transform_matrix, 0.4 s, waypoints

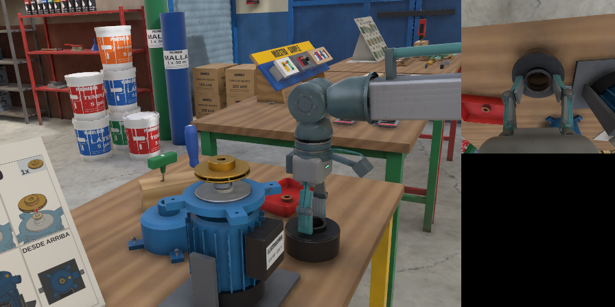R 749 -25 70, 0 0 -100, 4 100 0, 53. Base. Camera 490 680 451, 50 -81 -31, -86 -51 -5
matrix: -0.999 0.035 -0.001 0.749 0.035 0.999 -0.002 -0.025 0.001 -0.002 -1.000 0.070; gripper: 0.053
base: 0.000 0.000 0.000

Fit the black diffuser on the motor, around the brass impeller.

matrix: -0.999 0.035 -0.001 0.757 0.035 0.999 0.000 -0.003 0.001 0.000 -1.000 0.166; gripper: 0.044
